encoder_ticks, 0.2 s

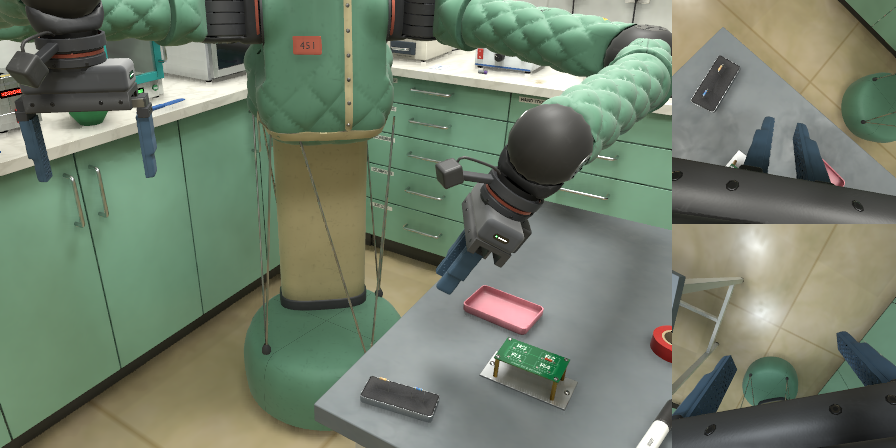R joints 100 49 -89 90 -84 98 -139, 853 -331 268, 0 0 -100, 0 -100 0, 110. L joints 87 33 -88 79 112 -78 -60, 898 88 118, -16 -43 -89, -97 23 7, 22. Torso joints 613. Camera 1519 -115 518, -89 9 -45, 10 100 -1
3187,2609,1032,3075,1095,3163,471,110,3033,2426,1051,2942,3323,1156,1370,22,613

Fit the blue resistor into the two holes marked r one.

3187,2609,1032,3076,1096,3162,472,110,3018,2378,1053,2868,3342,1139,1233,22,613
